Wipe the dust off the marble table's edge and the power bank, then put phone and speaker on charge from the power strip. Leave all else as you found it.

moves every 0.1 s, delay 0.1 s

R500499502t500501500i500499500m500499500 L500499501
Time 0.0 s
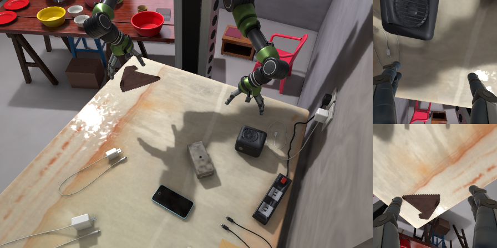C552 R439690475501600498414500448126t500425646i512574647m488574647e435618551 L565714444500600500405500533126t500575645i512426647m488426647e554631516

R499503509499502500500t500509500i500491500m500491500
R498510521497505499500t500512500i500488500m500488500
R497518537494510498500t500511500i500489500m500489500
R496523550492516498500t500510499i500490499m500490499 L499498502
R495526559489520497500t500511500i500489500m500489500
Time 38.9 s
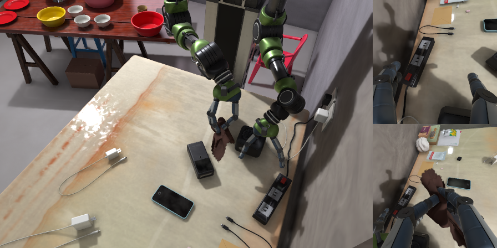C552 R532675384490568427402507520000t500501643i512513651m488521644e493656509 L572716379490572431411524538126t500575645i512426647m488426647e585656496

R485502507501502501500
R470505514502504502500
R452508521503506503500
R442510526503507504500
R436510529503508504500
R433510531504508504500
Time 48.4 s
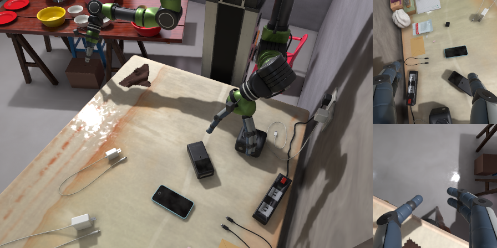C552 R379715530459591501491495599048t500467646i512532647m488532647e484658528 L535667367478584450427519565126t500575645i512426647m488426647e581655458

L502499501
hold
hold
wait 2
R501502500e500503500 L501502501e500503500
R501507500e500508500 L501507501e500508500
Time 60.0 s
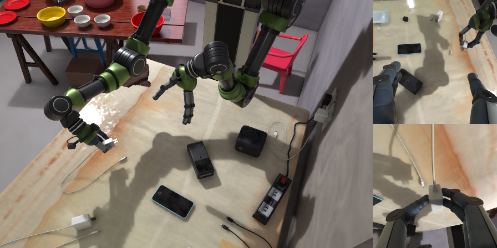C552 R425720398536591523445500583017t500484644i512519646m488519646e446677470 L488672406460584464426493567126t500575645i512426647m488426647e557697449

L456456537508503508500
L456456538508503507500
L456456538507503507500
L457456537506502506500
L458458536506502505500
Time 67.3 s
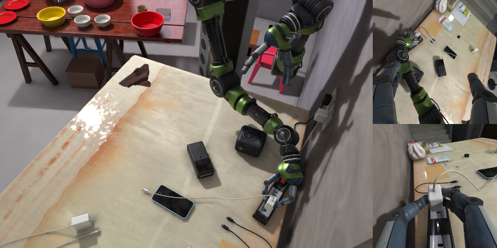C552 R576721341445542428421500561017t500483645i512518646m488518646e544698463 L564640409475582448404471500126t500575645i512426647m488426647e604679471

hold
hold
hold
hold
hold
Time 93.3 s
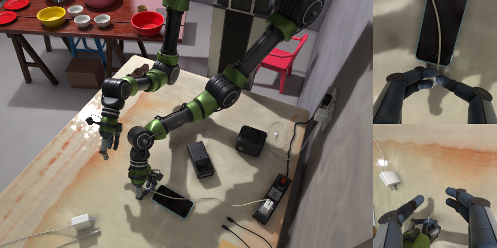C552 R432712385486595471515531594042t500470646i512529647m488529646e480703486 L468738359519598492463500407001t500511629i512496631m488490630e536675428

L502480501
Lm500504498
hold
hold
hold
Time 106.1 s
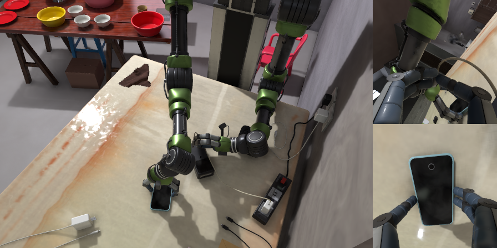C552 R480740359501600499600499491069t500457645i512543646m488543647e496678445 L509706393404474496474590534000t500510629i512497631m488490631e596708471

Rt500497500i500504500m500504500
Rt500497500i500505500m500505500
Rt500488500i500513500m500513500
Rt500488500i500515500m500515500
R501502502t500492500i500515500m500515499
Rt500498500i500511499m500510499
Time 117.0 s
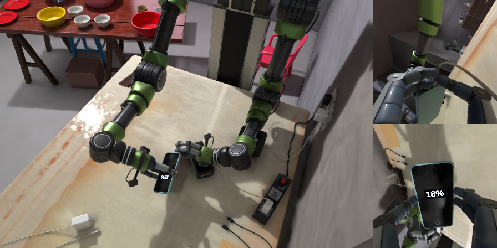C552 R484710361560580504424555534068t500458645i512543646m488543647e469674446 L492707386404475511479594528000t500510629i512497630m488490630e588706452

Lt500517502i500480501m500485501
Lt500511501m500486501
Lm500489500
Lt500501500i500497500m500493500
L502499501m500501500
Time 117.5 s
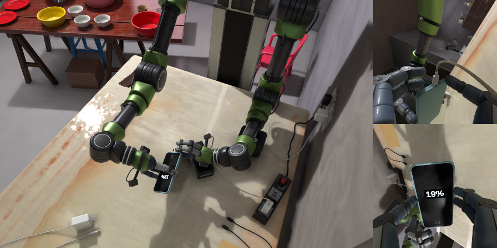C552 R484710361560580504424555535068t500458645i512543646m488543647e469675446 L492707385404475511479594528035t500526629i512476631m488473630e588706452

L510502500
L520504499m500504500
L527506498
L529506498
L522505499
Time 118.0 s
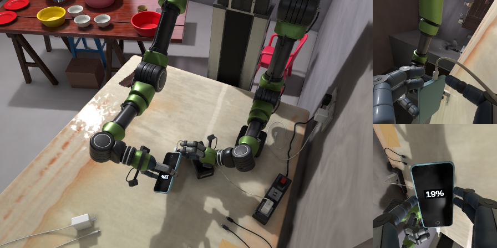C552 R484710361560580504424555534068t500458645i512543646m488543647e469675446 L497708385404476511480594528035t500526629i512475631m488474630e589706453

hold
hold
hold
hold
R501504498501504503500 L508492501502497498500
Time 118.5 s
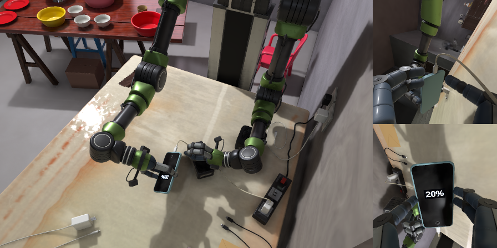C552 R484710361560580504424555534068t500458645i512543646m488543647e469675446 L502709384404475511479594528034t500526629i512475631m488475630e590707454

R503510495503510506500 L515485501505494496500
R505515492505516511500 L517479502510489492500
R506518490507521514500 L514479503514485489500
R506518488507525517500 L510480504516481487500
R506518488508527518500 L507483504518479486500
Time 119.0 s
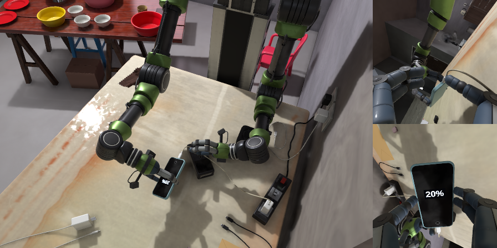C552 R485716358550586500426544550068t500458645i512543646m488543647e472678449 L507704384401484497484592536034t500526629i512475631m488475630e593707459

R506517488508527518500 L504487504518479486500
R505516488508527518500 L503489504519479485500
R505517489507527518500 L502492504519479485500
R506517489507528519500 L502495504519478485500
R506520490508528519500 L501498504518478485500
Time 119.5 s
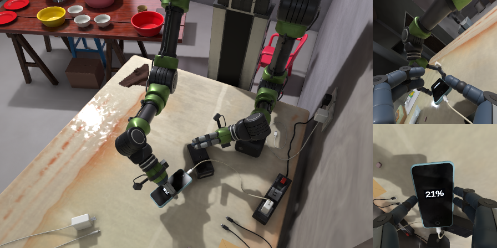C552 R487724353527596497442519579068t500457645i512543646m488543647e480684452 L508700385406509468490583555034t500526629i512475631m488475630e595708467

R506521489507527518500 L500500504518478485500
R505524491506523516500 L500503504519478485500
R503525493505518513500 L500505503519479485500
R502523496503511508500 L500508503518479485500
R501519499 L501509503517480486500
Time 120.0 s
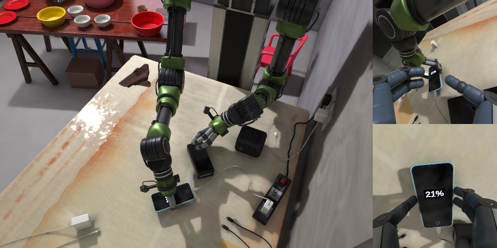C552 R488733349505600501468501595068t500457645i512543646m488543647e488685451 L508702385423538449487569571034t500526629i512475631m488475630e595708467

R500516500500503502500 L501509503514483488500
R500514501500501501500 L501506503511487491500
hold
L501502502504496497500
hold
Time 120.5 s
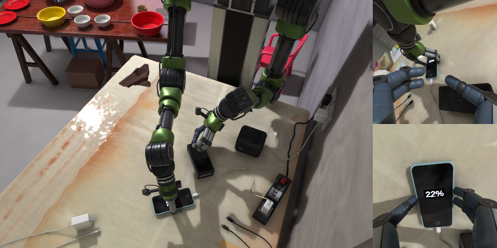C552 R488739349503600502471499596068t500457645i512543646m488543647e489684451 L509705386440556443481560578034t500526629i512475631m488475630e591707462

L500500501
hold
L500499501
R500499501t500513499i500489499m500488498
Rt500504500i500496500m500496500
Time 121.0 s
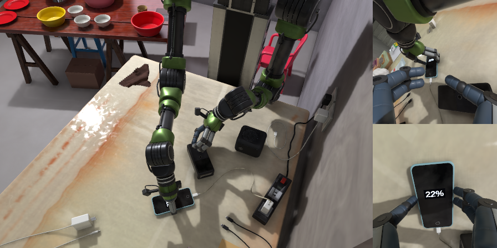C552 R488740349503600502471499596068t500457645i512543646m488543647e489684451 L509705386441558443481559579034t500526629i512475631m488475630e591707462

Rt500499500i500501500m500501500
Rt500498500i500502500m500502500
Rt500497500i500504500m500503500
Rt500496500i500504500m500504500
Rt500488500i500511500m500512500
Rm500510500
Ri500507500
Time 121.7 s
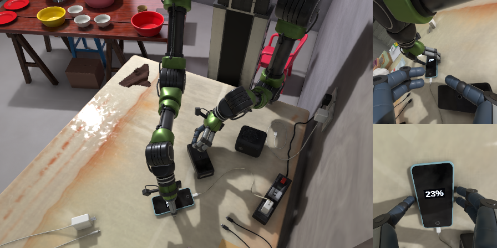C552 R488740349503600502471499596087t500448645i512552647m488552647e489684451 L509705386441558443481559579034t500526629i512475631m488475630e591707462

hold
R500498501
R500486501
R500473501
R500461501
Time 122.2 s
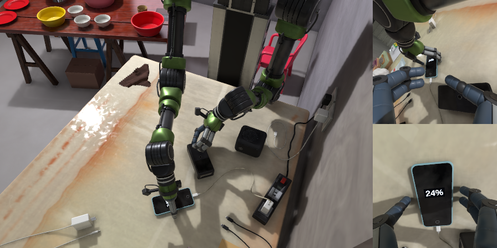C552 R488739349503600502471499596096t500443645i512556647m488556647e489684451 L509705386441558443481559579034t500526629i512475631m488475630e591707462

R501456502
R501457502
R501461502
R500473501
hold
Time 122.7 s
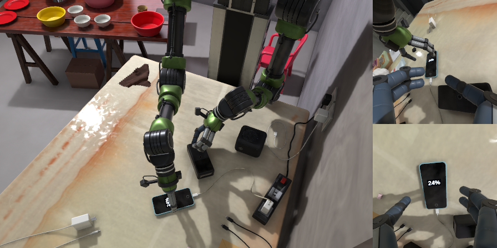C552 R488722349503600501471499596096t500443645i512556647m488556647e489683450 L509705386441558443481559579034t500526629i512475631m488475630e591707462

hold
hold
R500498501
hold
R500497501t500505500i500496500m500496500
R500492501t500513500i500488500m500489500
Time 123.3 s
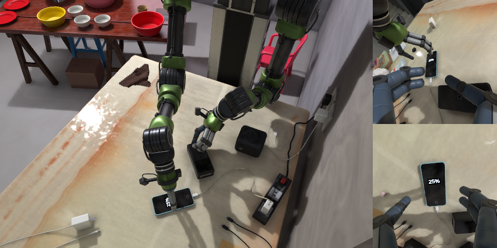C552 R488720349503600502471499596096t500443645i512556647m488556647e489682449 L509705386441558443481559579034t500526629i512475631m488475630e591707462

R500485501t500513500i500488500m500488500
R500482501t500513500i500488500m500488500
R500482501t500512500i500488500m500488500
Rt500505500i500490500m500490500
R500493501t500505500i500495500m500495500
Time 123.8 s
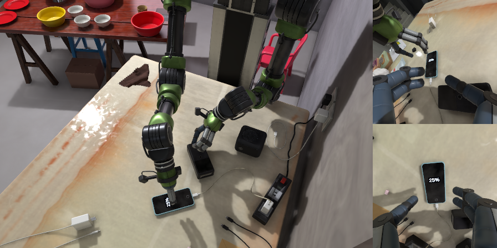C552 R488715349503600502471499596064t500460645i512541647m488541647e489682448 L509705386441558443481559579034t500526629i512475631m488475630e591707462

R500496501t500503500
Rt500512498i500493499m500493499
Rt500503500i500497500m500496500
Rt500499500i500499500m500499500
Rt500495501 B500500501
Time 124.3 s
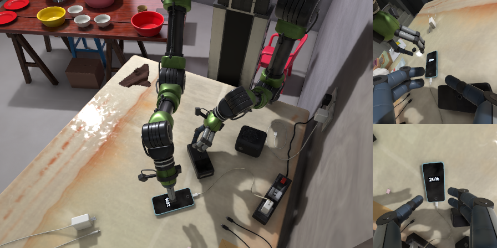C552 R488713349503600502471499596045t500470644i512532646m488532646e489681448 L509705386441558443481559579034t500526629i512475631m488475630e591707462

B500498510
B499494527
B499491544
R500499502 B499489556
B499488561
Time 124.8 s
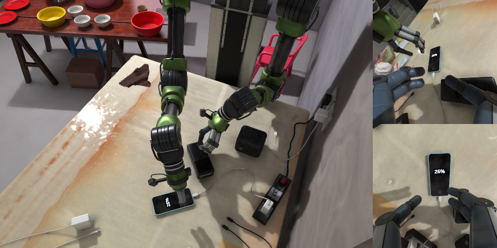C552 R498713345503600502464499593051t500465645i512533646m488534647e492681444 L517705384446558439475559577034t500526629i512475631m488475630e592707466

B499488558
B499490549
B499493534
B500497516
hold
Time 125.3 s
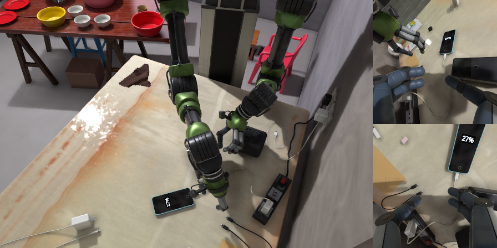C552 R525713341502600503447499585051t500465645i512533646m488534647e500681436 L536705382458558430461559571034t500526629i512475631m488475630e595707477

hold
hold
hold
hold
R483499500499501501500
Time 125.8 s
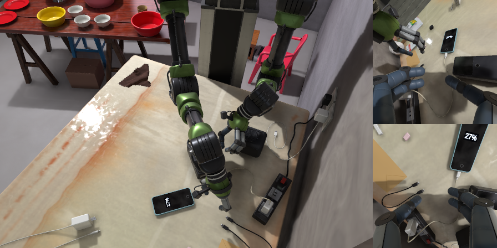C552 R526713340502600503446499584051t500465645i512533646m488534647e501681436 L537705381459558429461559571034t500526629i512475631m488475630e595707477

R466499497498502503500
R447498495497503505500
R435496495497503507500
R428494494496503508500
R426492494496504509500
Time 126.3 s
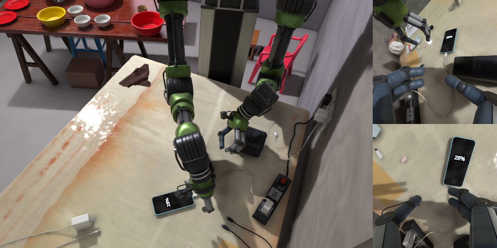C552 R510713339497600500449499586051t500465645i512533646m488534647e496682436 L537705381459558429461559571034t500526629i512475631m488475630e595707477

R425491494495505509500
R425490494495505510500
R425490494495505511500
R426490494495505511500
R426491494495505511500
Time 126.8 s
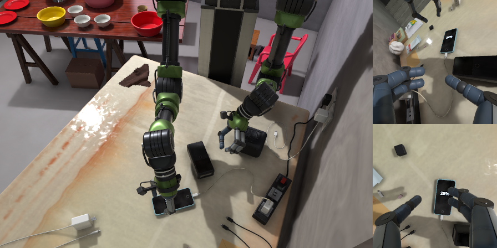C552 R483710336485599495454498589051t500465645i512533646m488534647e486683437 L537705381459558429461559571034t500526629i512475631m488475630e595707477

R425491494494506512500
R425493494494506512500
R425495494494506512500
R425499494494506512500
R426504493494506512500
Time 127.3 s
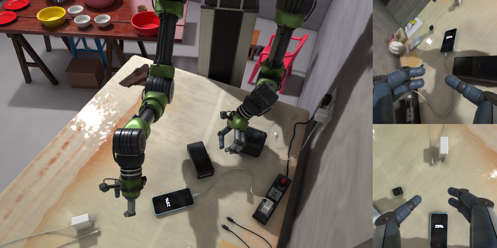C552 R450707333468594489462498593051t500465645i512533646m488534647e477682436 L537705381459558429461559571034t500526629i512475631m488475630e595707477

R428512493494506512500
R433519493494505512500
R445525494495504509500
R460527495
R477521497498501503500
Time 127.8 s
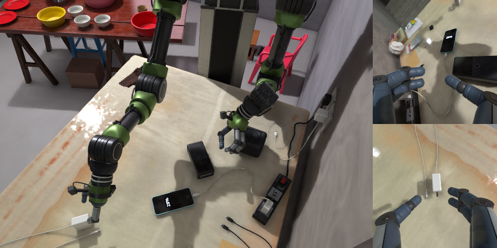C552 R423713330454588485469500595051t500465645i512533646m488534647e469680437 L537705381459558429461559571034t500526629i512475631m488475630e595707477

hold
hold
hold
hold
hold
hold
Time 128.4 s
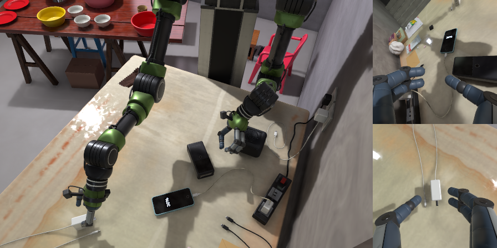C552 R419718330453587485469500595051t500465645i512533646m488534647e467680437 L537705382459558429461559571034t500526629i512475631m488475630e595707477

hold
R501499500
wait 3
R499513501
R497528502
R493536501
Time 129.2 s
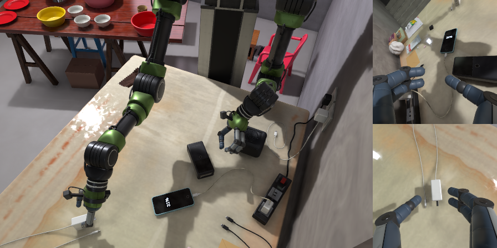C552 R419718329453587485469500595051t500465645i512533646m488534647e467680436 L537705381459558429461559571034t500526629i512475631m488475630e595707477

R491536500
R488532499
R488527498
R491518499
hold
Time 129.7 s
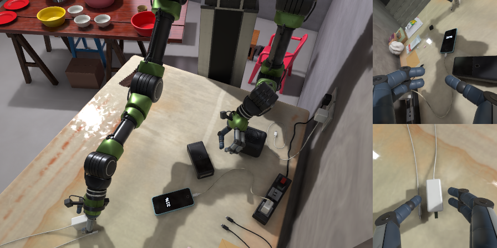C552 R415733329453587485470500595051t500465645i512533646m488534647e466678436 L537705381459558429461559571034t500526629i512475631m488475630e595707477

hold
R500500501
hold
hold
Rt500504500i500496500m500496500
Rt500505500i500495500m500495500
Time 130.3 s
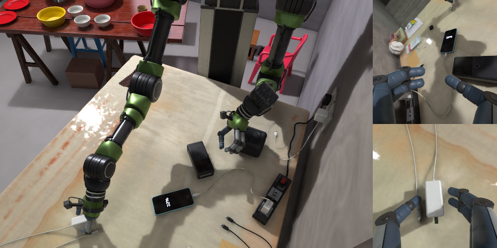C552 R414735329453587485469500595051t500465645i512533646m488534647e465677435 L537705382459558429461559571034t500526629i512475631m488475630e595707477

Rt500505500m500495500
Rt500505500i500495500m500495500
Rt500505500i500495500m500495500
Rt500505500i500495500m500495500
Rt500505500i500495500m500495500
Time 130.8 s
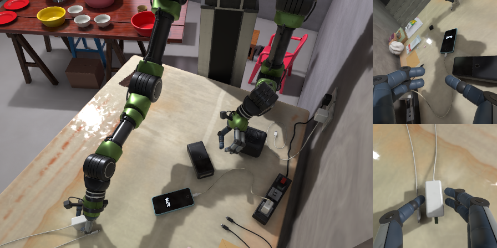C552 R414735329453587485469500595038t500472645i512527646m488527647e465677435 L537705381459558429461559571034t500526629i512475631m488475630e595707477

Rt500505500i500495500m500495500
Rt500505500i500495500m500495500
Rt500505500i500495500m500495500
Rt500500501i500495500m500495500
Rt500505498i500496499m500496499
Rt500517493i500488496m500488496
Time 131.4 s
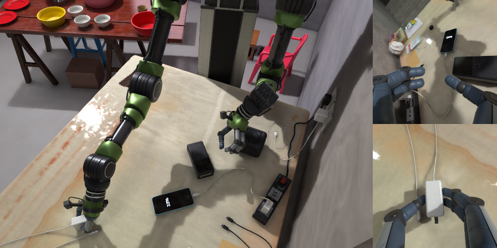C552 R414735329453587485469500595025t500478646i512520647m488520647e465677435 L537705381459558429461559571034t500526629i512475631m488475630e595707477

Rt500528487i500481492m500481492
R501496501500500501500t500529486i500479491m500478491
R505484505501499502500i500477490m500477490
R510470508502496505500
R514462513506490511500
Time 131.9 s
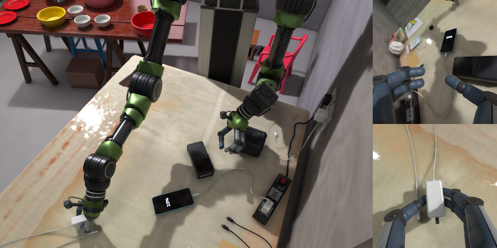C552 R414734329452586485469499595022t500481644i512519647m488519647e465678435 L537705381459558429461559571034t500526629i512475631m488475630e595707477

R515461515509484517500
R514468517513479523500
R512474516515476526500
R511480515516474528500
R509484515517473528500
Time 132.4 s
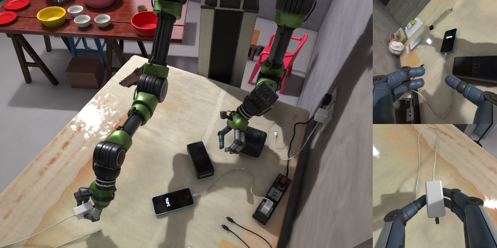C552 R419721334437576483452479585021t500481644i512519646m488519647e471685441 L537705382459558429461559571034t500526629i512475631m488475630e595707477

R509486515517472527500
R509488515517472527500
R509489515518471526500
R508490515518471525500
R507491515518470524500
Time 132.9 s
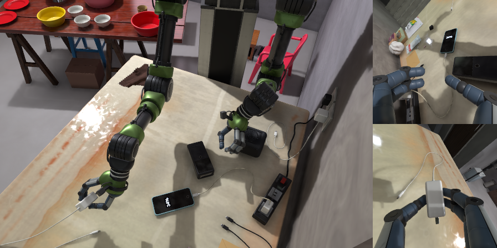C552 R422715339421554471440442554021t500481644i512519646m488519647e476691448 L537705381459558429461559571034t500526629i512475631m488475630e595707477

R507493515519470524500
R506494515519470523500
R506494514520470523500
R506494515520470522500
R506495515521469521500
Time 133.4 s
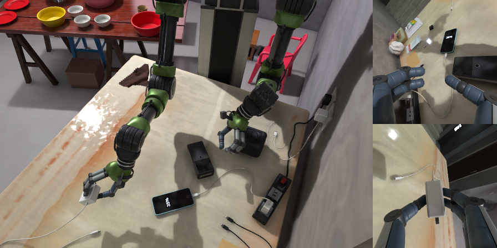C552 R424712344422540452447417516021t500481644i512519646m488519647e478696456 L537705381459558429461559571034t500526629i512475631m488475630e595707477

R505495515521469520500
R505496515522469519500
R505496514522469519500
R505497514522468518500
R505497514523468517500
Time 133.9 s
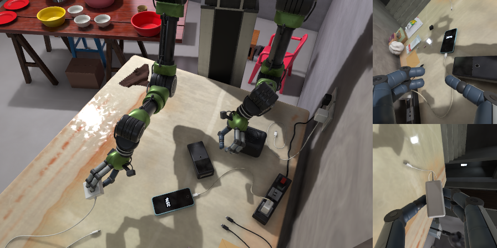C552 R427710349438537431479407469021t500481644i512519646m488519647e478699462 L537705381459558429461559571034t500526629i512475631m488475630e595707477

R504497514524468516500
R504498514525469515500
R505499514525469514500
R505499514526469513500
R505499513526469513500
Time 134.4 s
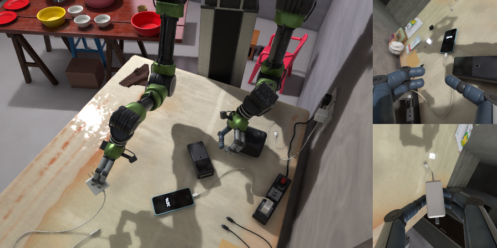C552 R429710354462551423518422440021t500481644i512519646m488519647e477699463 L537705381459558429461559571034t500526629i512475631m488475630e595707477

R504499513527469512500
R504500512528469510500t500526488m500476490
R505501512529469509500
R505502512529470508500
R505502512529470508500
